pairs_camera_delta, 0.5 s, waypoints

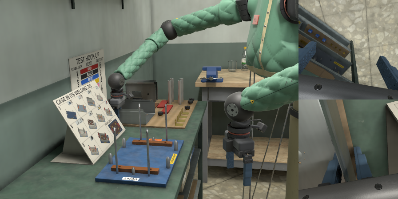R -165 105 1848, 4 97 25, -25 25 -94, 22. L 272 223 1047, 4 97 24, 18 23 -96, 110. Base. Camera 583, -4 -97 -24

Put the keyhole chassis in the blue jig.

R: position x=+0 y=+3 z=+1 rotation rx=+0.0 ry=+0.0 rz=+0.1 grip=-22 | L: position x=+0 y=+0 z=+0 rotation rx=-0.1 ry=+0.0 rz=+0.0 | base forward=+0 left=+0 turn_left=+0.0
